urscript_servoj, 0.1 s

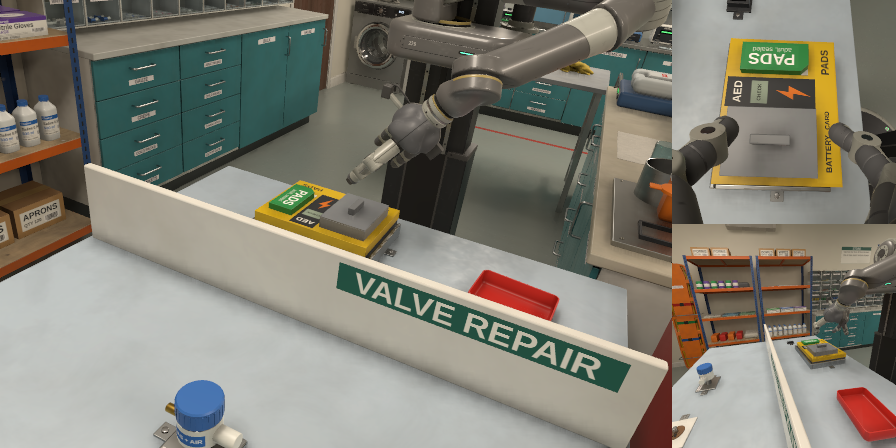R joints -88 87 -64 130 51 54 145, 394 -13 998, 0 -64 -77, -100 1 -1, 85, tips 0 -55 176, 30 111 167, 0 53 178, -30 111 168. Torso joints 974. Base. Camera 1364 333 1415, -81 -34 -48, -43 89 11
servoj([-1.5440, 1.5126, -1.1204, 2.2731, 0.8866, 0.9344, 2.5367])
rq_move(113)
set_thumb([0.000, -0.055, 0.176])
set_index([0.030, 0.111, 0.167])
set_middle([0.000, 0.053, 0.178])
set_ring([-0.030, 0.111, 0.168])
set_torso([0.974])
set_base([0.000, 0.000, 0.0000])

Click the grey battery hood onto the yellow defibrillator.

servoj([-1.6044, 1.4589, -1.1756, 2.3438, 0.8219, 0.9615, 2.5299])
rq_move(104)
set_thumb([0.000, -0.058, 0.176])
set_index([0.030, 0.124, 0.158])
set_middle([0.000, 0.055, 0.178])
set_ring([-0.030, 0.123, 0.160])
